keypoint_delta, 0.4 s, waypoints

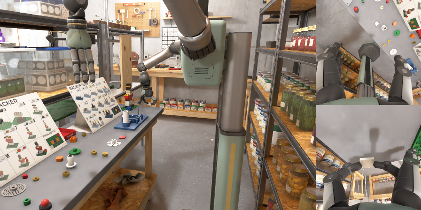R -59 459 1783, 15 93 33, -86 -4 50, 25, tips 0 -24 129, 23 93 137, 0 19 130, -23 94 136. L -257 104 792, 0 100 0, -45 0 89, 126, tips 0 76 145, 23 -74 147, 0 -74 147, -23 -74 147. Base. Camera 502, 0 25 97, 100 -1 0

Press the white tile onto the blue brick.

R458475440460500525478501490t500504498i500498501m500494498r500497504 L500500499499501501499501501 B500500500
